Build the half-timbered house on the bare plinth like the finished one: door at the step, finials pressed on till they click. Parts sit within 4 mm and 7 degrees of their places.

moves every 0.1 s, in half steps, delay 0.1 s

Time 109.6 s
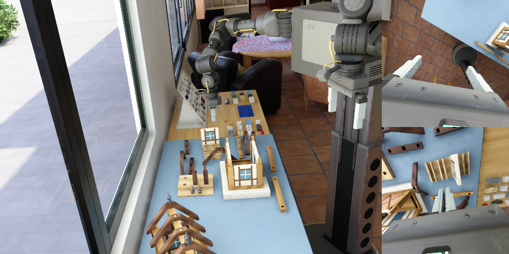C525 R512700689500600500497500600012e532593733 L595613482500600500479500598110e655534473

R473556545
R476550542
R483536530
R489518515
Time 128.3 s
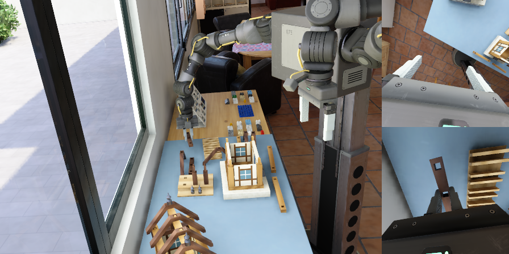C525 R478727695500600500599500517021e507606716 L572613470500600500479500598110e632534462

R550442412498468499500
R549442414499468497500
R550442412501466498500e479482478
R550440410500466500500e472480469
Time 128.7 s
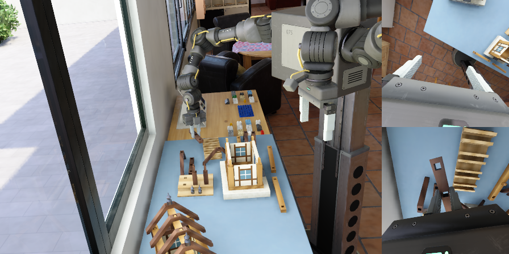C525 R489714677499600500592501539021e507601717 L572613470500600500479500598110e632534462

R550440410500466500500
R551442413501468498500
R550444412501468498500
R552452411501466498500
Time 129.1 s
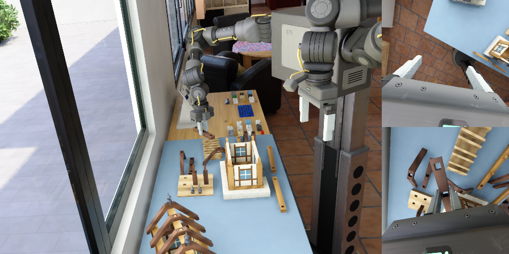C525 R499702659499600500580501560021e501597710 L572613470500600500479500598110e632534462

R555462406501464498500
R554472401500462500500e451502389
R558484398500462500500e454504372
R558490398500462500500
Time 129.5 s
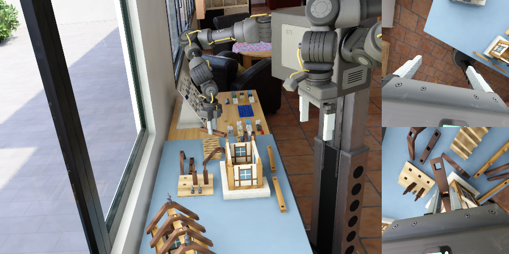C525 R510694640499600500563500578021e492597691 L572613470500600500479500598110e632534462

R558492398501462498500
R558490398501462498500e483496350
R557492400498464499500e495482346
R557492400498462499500
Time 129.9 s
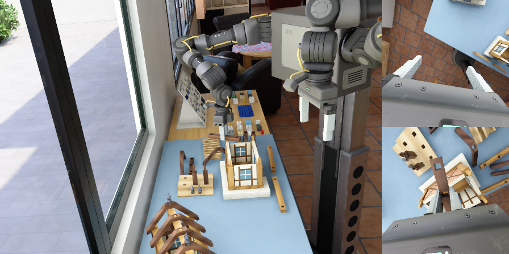C525 R522692620500600501539500592021e486598662 L572613470500600500479500598110e632534461

R559492399500462500500
R557500405500464500500
R548512416500468500500
R534526438498476499500
